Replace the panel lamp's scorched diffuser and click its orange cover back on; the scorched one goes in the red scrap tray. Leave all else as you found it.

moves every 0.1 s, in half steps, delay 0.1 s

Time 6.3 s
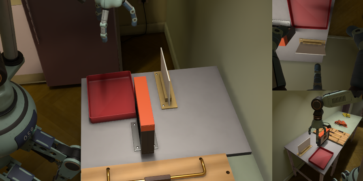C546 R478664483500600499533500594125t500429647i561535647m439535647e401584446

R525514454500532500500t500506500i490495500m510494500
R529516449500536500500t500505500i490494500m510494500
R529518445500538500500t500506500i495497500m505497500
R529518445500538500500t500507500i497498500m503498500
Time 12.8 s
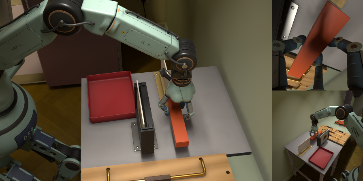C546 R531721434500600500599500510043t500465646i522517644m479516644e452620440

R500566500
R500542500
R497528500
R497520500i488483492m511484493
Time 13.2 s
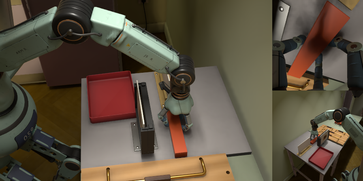C546 R531735434500600500599500510043t500465646i522516644m479516644e456627439

R500510500
hold
hold
Rt500517495i491487495m508488495
R503502500t500506499i497495499m503496499
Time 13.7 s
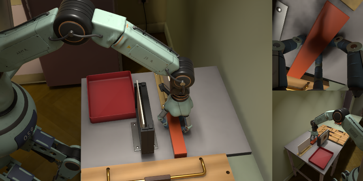C546 R531736434500600500599500510043t500465646i522516644m479516644e457628439

R504496501t500499500i501501500m499500500
R504486501t500497500i503502500m497502500
R504470501t500496500i504502500m496502500
R503462500t500484499i520509501m480509501
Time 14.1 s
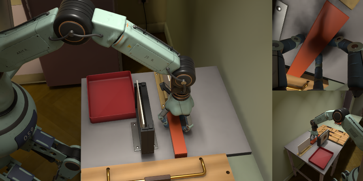C546 R531734434500600500599500510049t500461647i524518645m477517645e457628440

R500474500m481508502
Rt500493500i514506501m485506501
hold
Rm497501500
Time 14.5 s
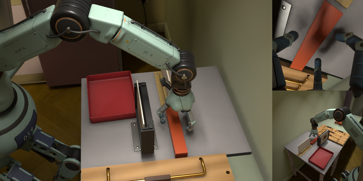C546 R531730434500600500599500510084t500448646i542525646m458525646e455625440

R500498500t500505500i496497500m504497500
R500486500t500505500
R500472500t500505500i496497500
R500446500t500505500i496497500m504497500
R500424500t500505500i496497500m504498500
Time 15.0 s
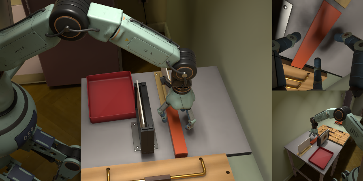C546 R532727434500600500599500510075t500454647i539523646m461523646e455624440

R500406500t500505500i496497500m504498500
R500398500t500505500i496498500m504498500
R500396500t500505500i496498500m504498500
R496398499t500505500i496498500m504498500
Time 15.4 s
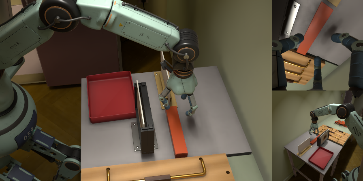C546 R532707434501600500599499510064t500460647i535520647m465520646e449617440

R480408497t500505500i496498500m504498500
R459424494t500505500i496498500m504498500
R432450491t500505500i496498500m504498500
R411474488t500505500i496497500m504498500
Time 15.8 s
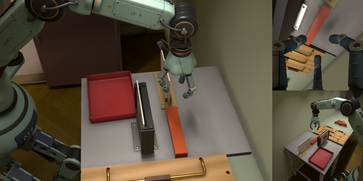C546 R527687434501600500599499510053t500466647i530518647m470518646e442608440

R402492486t500505500i496497500m504498500
R402500486t500505500i496498500m504498500
R424516488t500505500i496498500m504497500
R450530493t500505500i496498500m503497500
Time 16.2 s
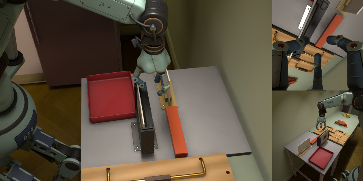C546 R507684431501600500599499510042t500473647i526515646m474515646e424595440

R475540496t500505500i496498500m504498500
R491542498t500505500i496498500m504498500
R496536499t500505500i496498500m504498500
R496526499t500505500i496497500m504498500
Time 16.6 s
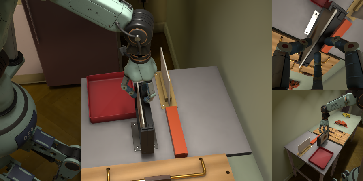C546 R500692430500600500599500510031t500479647i521512647m479513646e421593440

R496514499t500505500i496497500m504498500
Rt500505500i496497500m504498500
R497500500t500505500i496498500m504497500
Rt500505500i495498500m504497500
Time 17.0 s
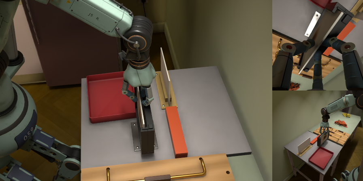C546 R499696430500600500599500510019t500486647i516509647m483510646e422594440

Rt500505500i495498500m504497500
Rt500505500i495497500m504498500
Rt500500499i499499500m505497500
hold
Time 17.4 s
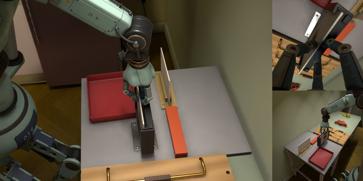C546 R498696430500600500599500510010t500490647i512508647m487508647e422593440

Rt500500499m506496499
Rm506496499
Rt500501500m506496499
Rt500502499i498498499m503497498
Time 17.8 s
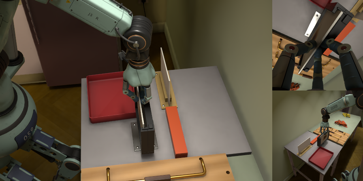C546 R498696430500600500599500510008t500489647i512507647m491506648e422593440

Rt500512494i485491491m516490489
Rt500522486i473484479m527483477
R498498499t500528480i469481472m532479468
R498488499i472482474m530480470
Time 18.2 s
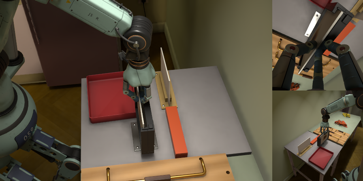C546 R498696430500600500599500510001t500491646i507505645m495505646e422593440

R500474500i473482475
R499460502i471482473m529479471
R499448502
R500428500
